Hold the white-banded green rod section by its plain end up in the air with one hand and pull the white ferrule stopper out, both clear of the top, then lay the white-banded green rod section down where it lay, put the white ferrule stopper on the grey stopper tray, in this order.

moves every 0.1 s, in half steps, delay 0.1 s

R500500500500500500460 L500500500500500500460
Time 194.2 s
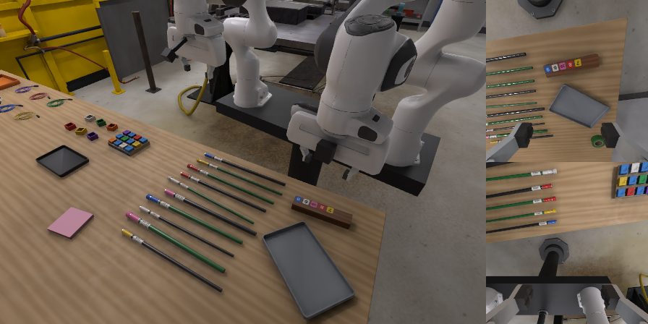C540 R467574440500600500421500561080e505492550 L548595358500600500579500439080e630496430

R506508485500508500460 L500500496500510500460
R514522465500522500460 L497502490500524500460
R522538442500534500500 L496504483500538500500
R529548425500540500500 L493504478500546500500
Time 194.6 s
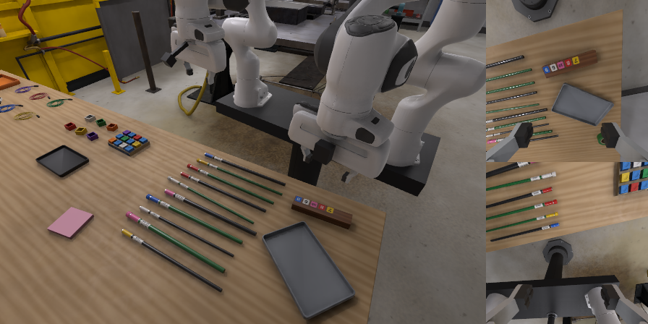C540 R470579433500600500432500573070e503493543 L547596356500600500567500426059e629496429

R534554412500544500460 L491502473500548500473
R537562403500546500470 L490504470500550500500
R537564399497544501500 L491504469500550500500
R539564399497544501500 L491502467500548500500
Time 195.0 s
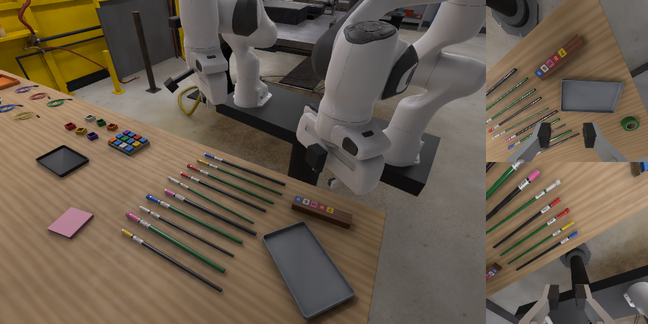C540 R478592413500600501461499592019e497500524 L545596349500600500533500406032e626498425

R539562399498544499500 L491504469500548500500
R540564397498544499500 L489504468499550502500
R540566397497544501500 L489504468499550502500
R540566397497544501500 L491504469498550499500
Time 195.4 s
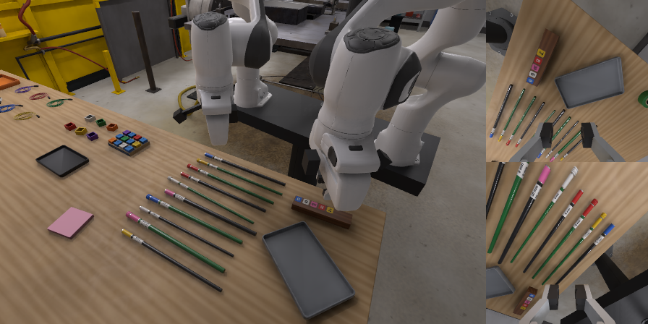C540 R487605391500600501496499600019e496514503 L543597342500600500495500400032e623501419

R536568400497546501500 L491504469498550499500
R537572403497546501500 L493504469500548500500
R534570412497544501500 L493502474500548500500
R528564427497544501500 L493502480499550502500
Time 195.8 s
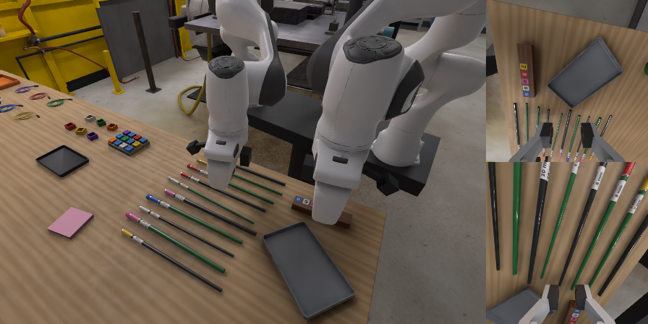C540 R495621370500600501531499595019e500538485 L541598336500600500457500410032e621504415

R519554445497540501500 L495502485499544502500
R514544463497532501500e521580474 L496500488500536500500
R507528477497520501500e521550485 L498500495500522500500
R504510489e513520494
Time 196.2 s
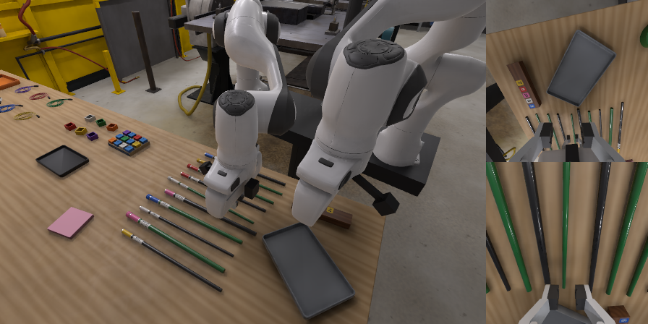C540 R498630361500600501554499584019e504556479 L540598333500600500433500425032e620505412

R501500496498500499500 L501500498
hold
L500500500500500500500
hold
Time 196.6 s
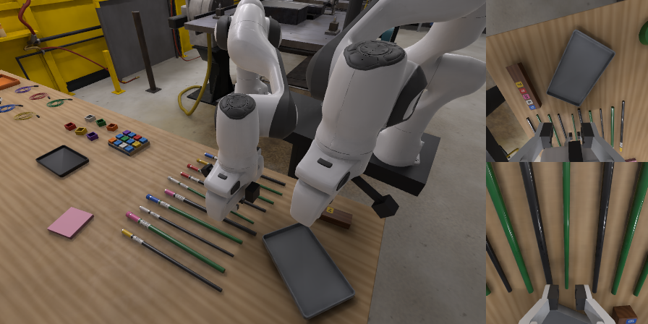C540 R498631361500600500554500584019e505556479 L540598333500600500433500425032e621506412

R500504500
R500522500
R500540500
R500546500
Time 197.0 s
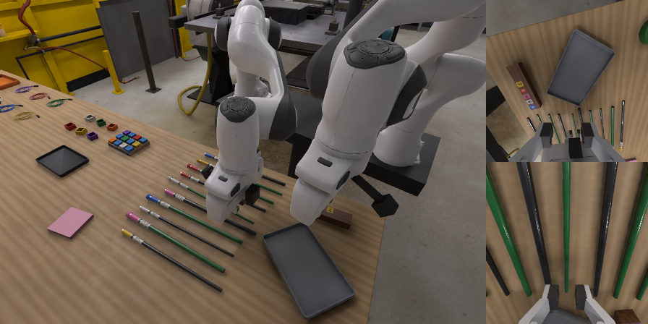C540 R499635361500600500554500584019e505559478 L540598333500600500433500425032e621505412

R498538499
R498524499
R500516500
hold
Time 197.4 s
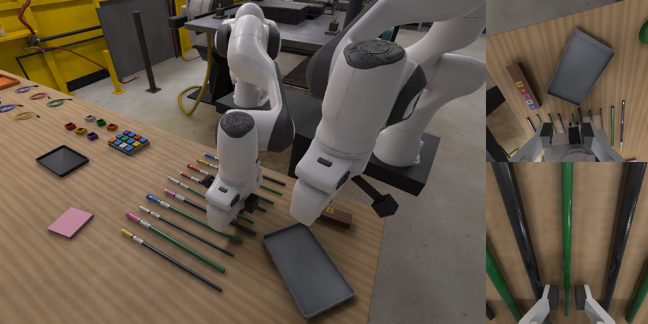C540 R498641361500600500554500584019e505562478 L540598333500600500433500425032e621505412

hold
R500502500500500500482
hold
hold
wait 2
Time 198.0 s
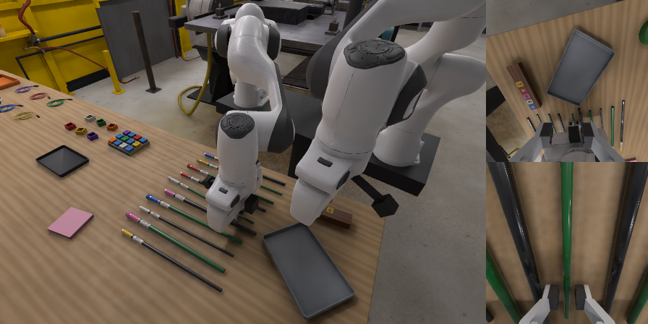C540 R498641361500600500554500584007e505562478 L540598333500600500433500425032e621505412

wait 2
R500496500
R500484500
R500468500
R500452500
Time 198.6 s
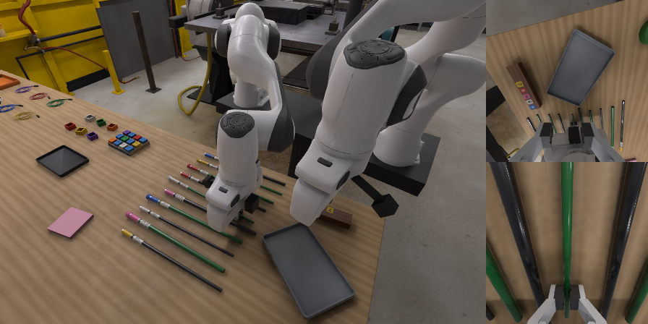C540 R498639361500600500554500584007e505560478 L540598333500600500433500425032e621505412

R501442503500488500500 L495502502500506500500
R503436510500470500500 L487506506500516500500
R508442523500456500500 L479510509500524500500
R515454538500446500500 L472514513500528500500
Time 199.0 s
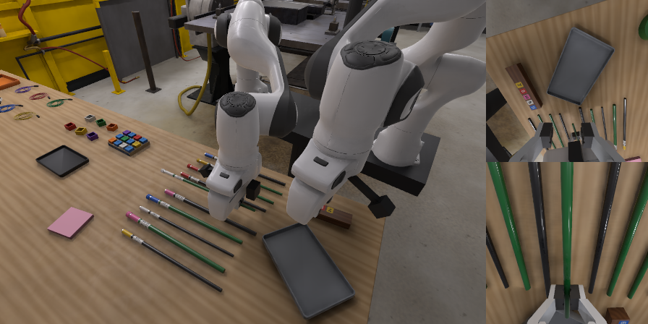C540 R499626362500600499540501592007e505548481 L538599334500600500428500431032e620506411

R522474554502440501500 L464516516500530500500
R524488561502440501500 L459518518500530500500
R525496563502440501500 L457518518500530500500
R523498562500440500500 L456520519500530500500
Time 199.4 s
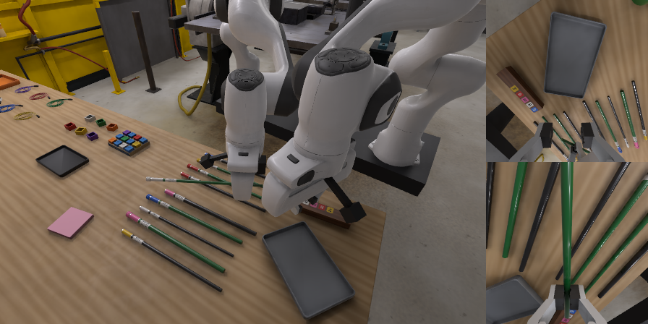C540 R504622374500600499494501600007e505530489 L530603337500600500414500450032e616510409

R522500564503442499500 L457520518499530502500
R525500563503442499500 L457520518499530502500
R526498561502440501500 L456520519500532500500
R525500563502440501500 L454520519500532500500
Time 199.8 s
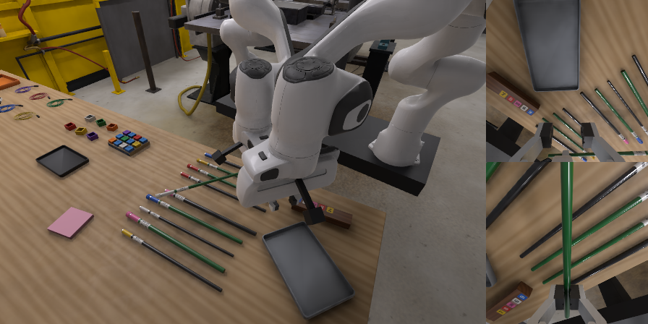C540 R509621388500600499449500586007e504519498 L521607341500600500404500472032e611514406

R525500563500440500500 L457520518500530500500
R523500562501440498500 L461518517500530500500
R523498558503440499500 L466514515499530502500
R521500551502440501500 L470512510499530502500
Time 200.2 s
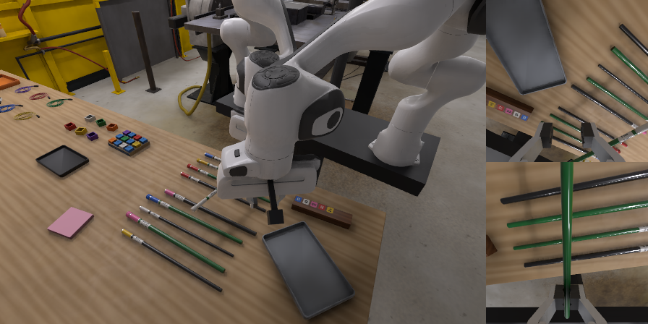C540 R514621402500600499415501553007e503511506 L511611345500600500400500496032e607519404

R515500540502448501500 L477512508500526500500
R511500528500458500500 L484508507500522500500
R505500515500474500500 L492504503500514500500
R502500505500490500500
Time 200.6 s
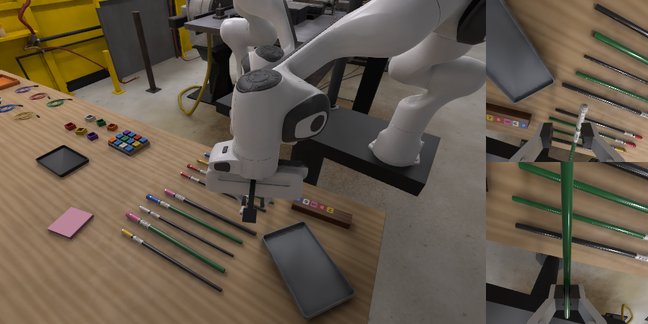C540 R517621410500600499402500518007e502508510 L507613347500600500401500515032e605522403

hold
hold
L500504500
L500522500499500502500
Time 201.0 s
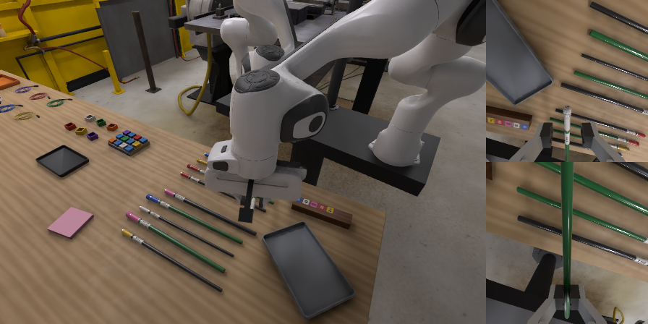C540 R517621410500600500401500516007e502508510 L507613347500600500401500516032e605522403

L500540500
R500500500 L502540501
L500526500498498499500
L500512500
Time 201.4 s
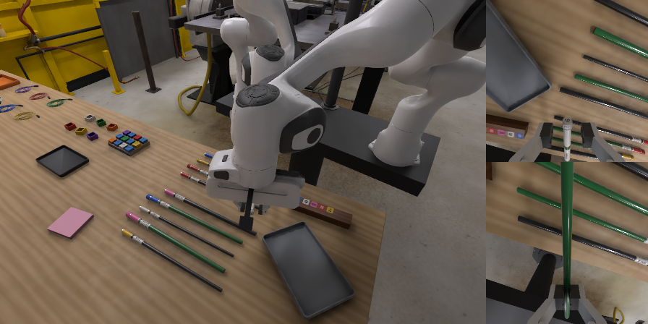C540 R517621410500600500401500516007e502508510 L507620347500600500401500516032e603524402

L500506500
hold
hold
L500500500500500500468
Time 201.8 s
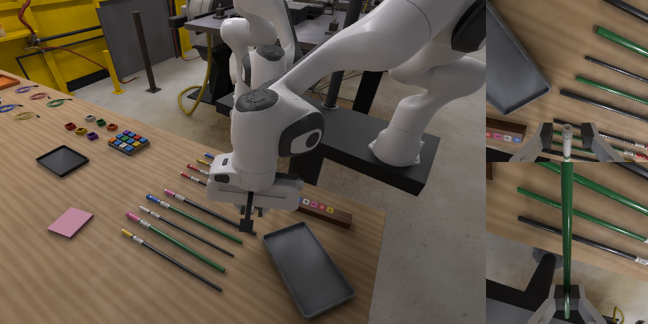C540 R517621410500600500401500516007e502508510 L507621347500600499401500515032e603524402

hold
hold
hold
hold
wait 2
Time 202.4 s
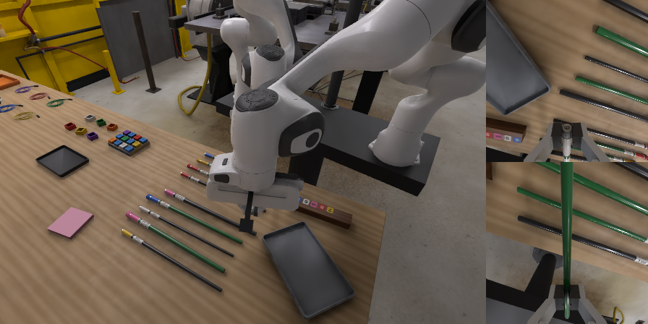C540 R517621410500600500401500516007e502508510 L507621347500600499401500515011e603524402

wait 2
L498498493
L497498486
L498500478
L498500471
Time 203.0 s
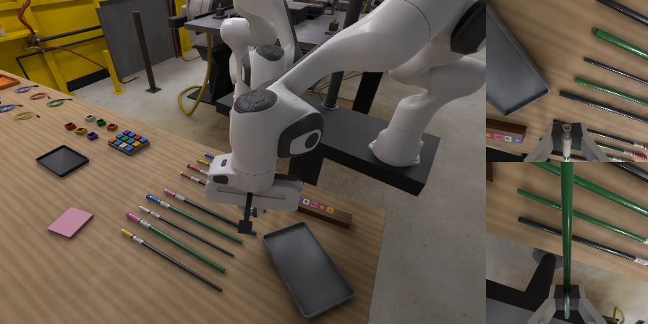C540 R517621410500600499401500516007e502508510 L506621345500600499401500515011e602526401

L496500466
L494500466
L494500470
L497500475
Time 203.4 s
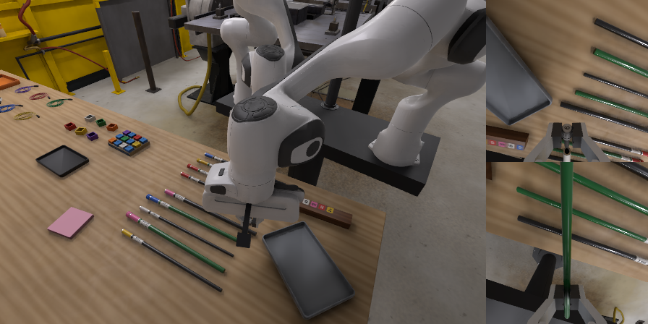C540 R517621411500600500401500516007e502508510 L505621338500600499401500515011e601530398

L497500486
L498500495
hold
hold
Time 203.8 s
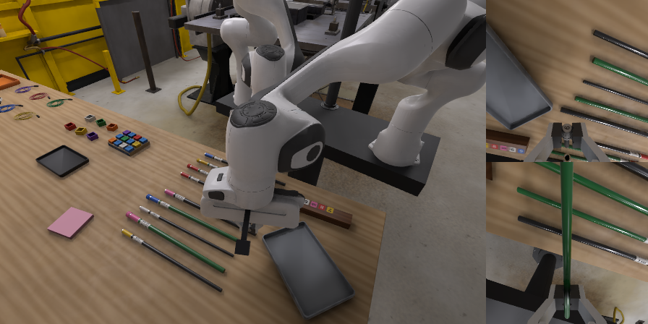C540 R517621410500600500401500516007e502508510 L505621335500600499401500515011e601531397

R498500493500518500500 L524500492
R495500485500538500500 L550500483
R490500475500550500500 L574498471
R487500467500556500500 L584502470
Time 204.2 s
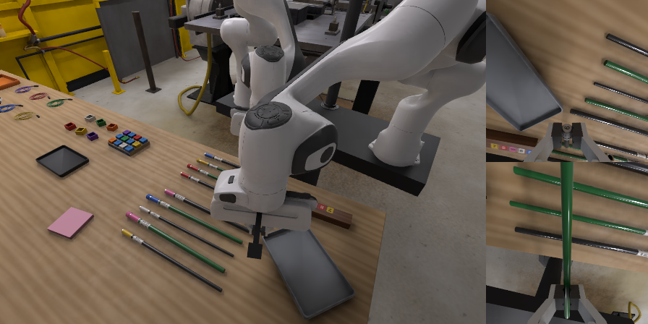C540 R516621407500600500408500540007e503509508 L515621332500600499401500515011e606526397

R482500457500560500500 L590508468502500501500
R481500450500560500500 L585520469
R476500441500560500500 L568534473
R475500437498558499500 L550540483
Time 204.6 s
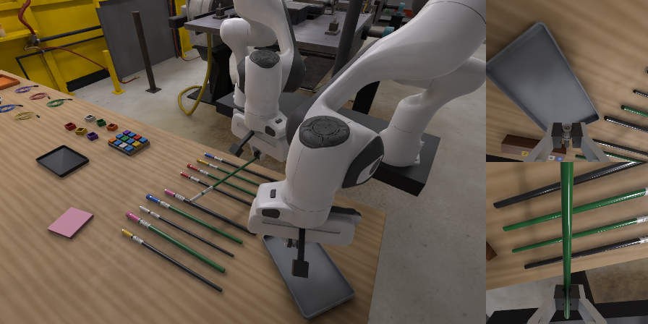C540 R511621396500600501437500578007e504515501 L532625326499600500401499515011e614521395

R476500435498558499500 L532536489501500498500
R475500437499560502500 L520526493
R474500434499560502500 L508514497
R476500435497560501500
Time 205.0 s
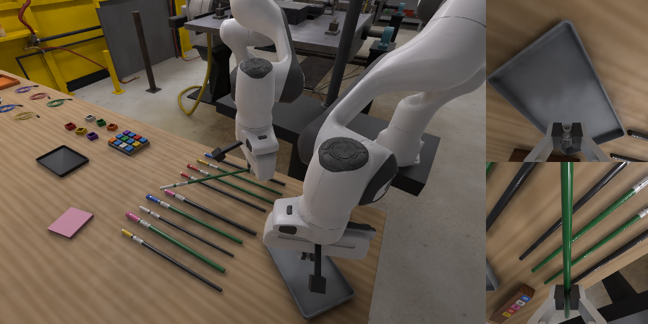C540 R506621382500600501479499598007e505525493 L537631324500600500401500516011e615523393

R473500436498560499500
R475502437498560499500
R475510437497560501500 L501500498
R479522443499558502500
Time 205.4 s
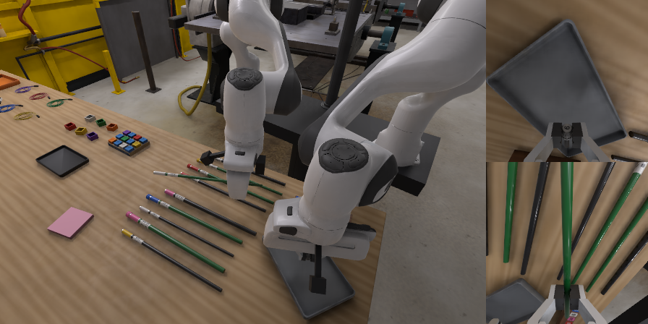C540 R501622368500600500527500596007e506540484 L537631324500600500401500516011e615523393

R485540456500548500500
R487558472498536499500
R492560486497520501500
R498554495
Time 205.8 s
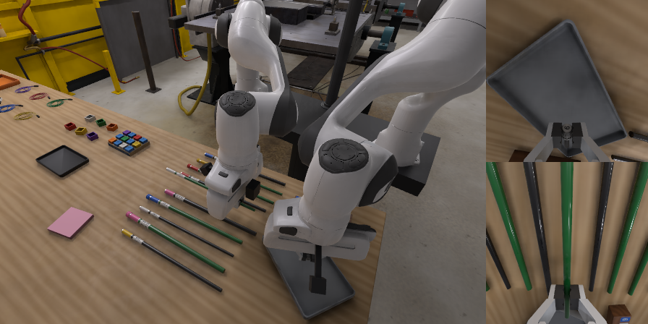C540 R498633361500600500553500585007e505557479 L537631324500600500401500516011e615523393

R500544500
R500536500500500500500
R500522500
R500514500
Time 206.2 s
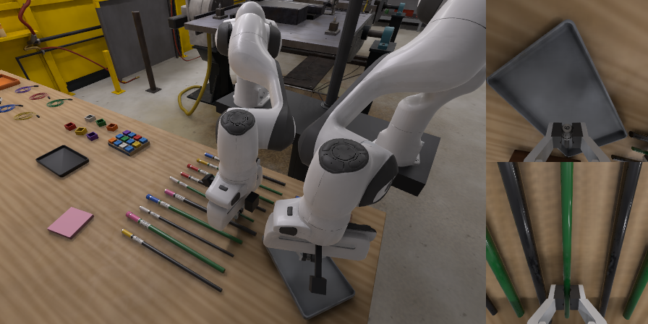C540 R498640361500600500553500585007e505562478 L537631324500600500401500515011e615523393

hold
hold
R500500500500502500500
hold
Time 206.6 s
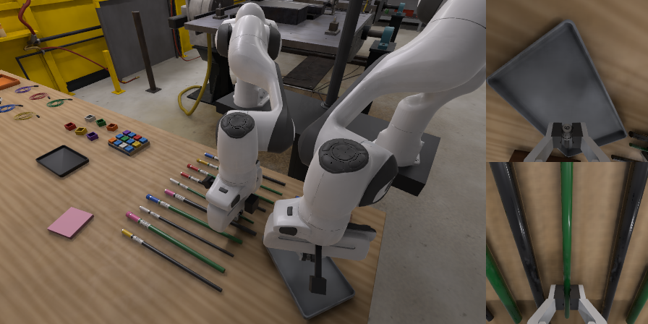C540 R498641361500600500554500584007e505562478 L537631324500600500401500516011e615523393

hold
R500500500500500500512
hold
hold
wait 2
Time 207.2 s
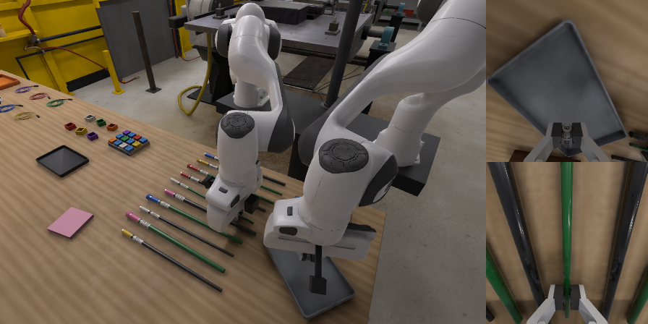C540 R498641361500600500554500584019e505562478 L537631324500600500401500515011e615523393

hold
R500498500
R500488500
R500472500 L500504500
R500450500 L500524500
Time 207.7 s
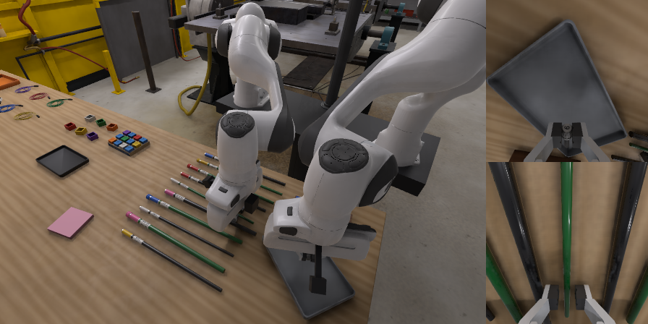C540 R498639361500600500554500584019e505560478 L537631324500600500401500516011e615523393

R501434503 L500544500
R498418516 L502544501
R496412533 L500528500
R493418551 L499512502
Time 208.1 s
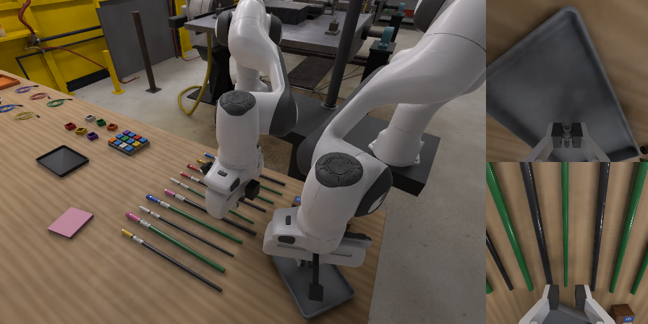C540 R498624363500600500554500584019e506545482 L538639324500600500401500515011e614527391

R494442566
R494462566
R496472550
R498488527
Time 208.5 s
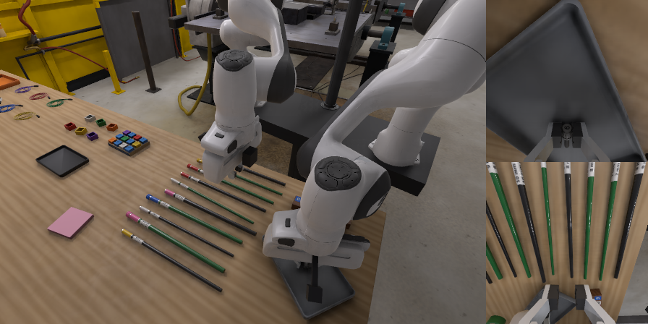C540 R496612376500600499554501584019e506525492 L538640324500600500401500515011e614527391

hold
hold
hold
R500500500
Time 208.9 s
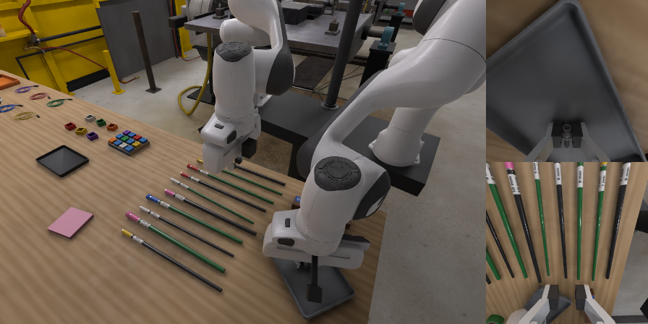C540 R496611379500600500554500584019e506525493 L537640324500600500401500516011e614527391

hold
L500500500500500500516
hold
hold
hold
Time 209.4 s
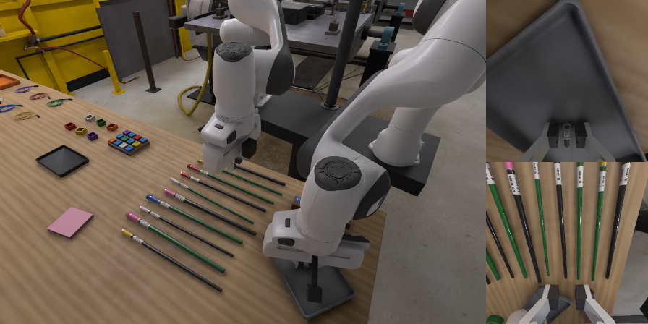C540 R496611379500600500554500584019e506525493 L538640324500600500401500515027e614527391

hold
hold
L500488500
L500470500
L505444504
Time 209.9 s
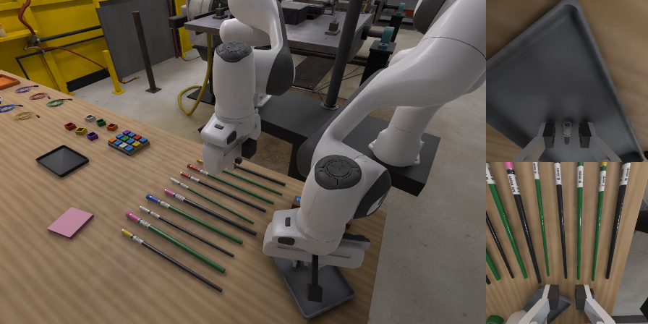C540 R496611379500600500554500584019e506525493 L537637324500600500401500516027e614525392

L514422514
L528412528
L540420546
L547440550
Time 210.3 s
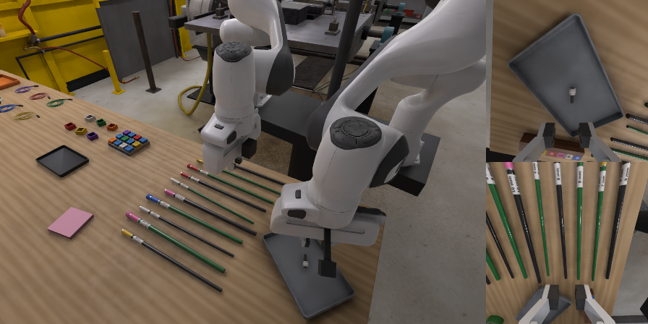C540 R496611379500600500554500584019e506525493 L543620331500600499401500516027e621512401

L541452544
L529470530
L514486514
R498500499
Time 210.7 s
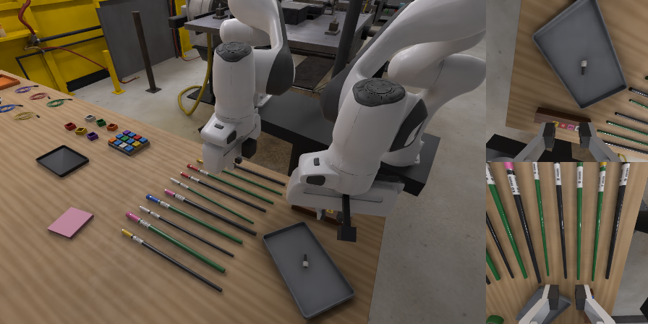C540 R496611379500600500554500584019e506525493 L549612337500600499401500516027e626505409

hold
hold
hold
R500500500
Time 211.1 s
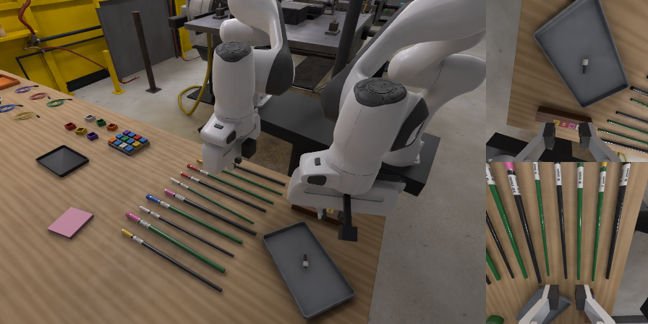C540 R496611379500600500554500584019e506525493 L549612337500600500401500515027e626505409

hold
hold
hold
hold
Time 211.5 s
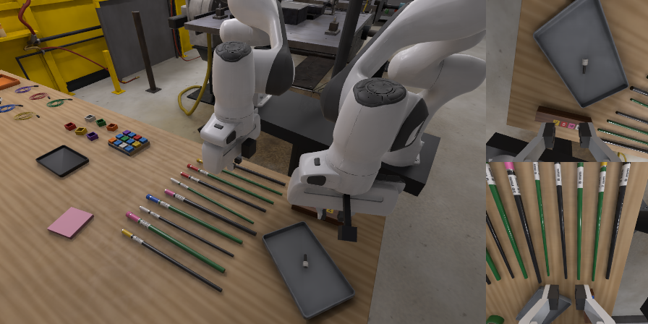C540 R496611379500600500554500584019e506525493 L549612337500600500401500516027e626505409

hold
hold
hold
hold
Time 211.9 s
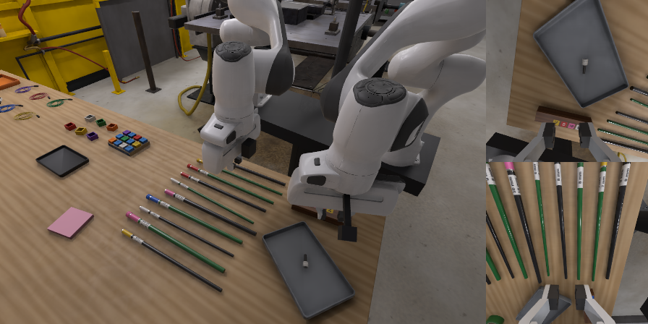C540 R496611379500600500554500584019e506525493 L549612337500600500401500516027e626505409

done
